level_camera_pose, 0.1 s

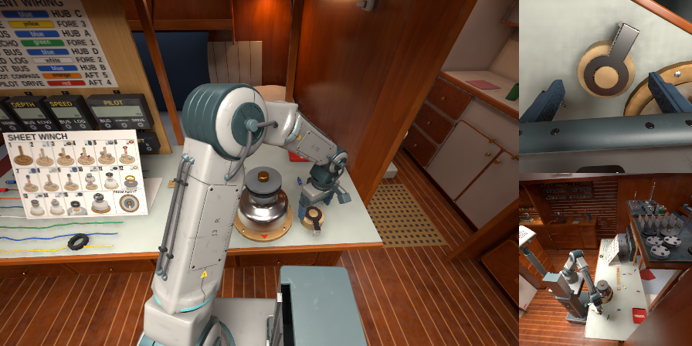R 184 585 453, 0 100 1, -85 0 -53, 103. Base. Head -89 43. Camera 653, 0 68 73, 100 0 0
R546646363500600501415500447103 B500500500 E500500

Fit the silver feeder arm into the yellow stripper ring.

R546649363500600501415500447096
